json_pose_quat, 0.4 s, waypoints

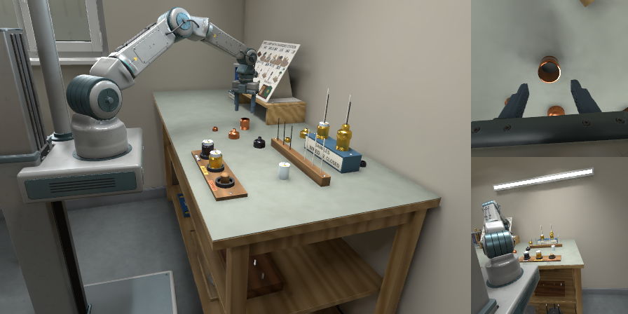R 609 361 95, -1 0 -100, 78 -63 -1, 64. Base. Camera 215 -931 432, 25 89 -39, 97 -26 2
{"arm": {"position": [0.609, 0.361, 0.095], "rotation": [0.002, -0.902, -0.432, 0.004], "gripper": 0.064}, "base": [0.000, 0.000, 0.000]}

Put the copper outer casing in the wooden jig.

{"arm": {"position": [0.614, 0.367, 0.086], "rotation": [0.003, -0.902, -0.432, 0.001]}, "base": [0.000, 0.000, -0.001]}
